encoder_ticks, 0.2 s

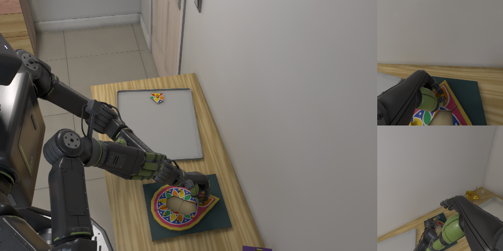R joints 105 48 -69 143 -112 91 -39, 387 -75 449, 33 66 -68, 87 -50 -6, 96, tips 15 -12 123, 21 106 124, 4 106 125, -13 107 122, -28 104 102. L joints 40 7 -58 72 -4 -69 106, 598 7 37, 30 -35 -89, -78 -63 -1, 0, tips 16 -37 125, 16 -58 126, 7 -44 64, -10 -42 58, -22 -42 52. Torso joints 394. Base. Camera 390 -673 1264, 12 63 -77, 99 -9 8
3239,2595,1268,3673,775,3085,1607,96,15,-12,123,21,106,124,4,106,125,-13,107,122,-28,104,102,2503,2122,1390,2870,2001,1267,3250,0,16,-37,125,16,-58,126,7,-44,64,-10,-42,58,-22,-42,52,394,0,0,2048

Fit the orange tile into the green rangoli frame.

3239,2595,1268,3673,774,3085,1607,96,15,-12,123,21,106,124,4,106,125,-13,107,122,-28,104,102,2501,2121,1390,2866,1999,1271,3252,0,17,-45,123,17,-50,123,7,-44,64,-11,-42,57,-21,-41,53,394,0,0,2048
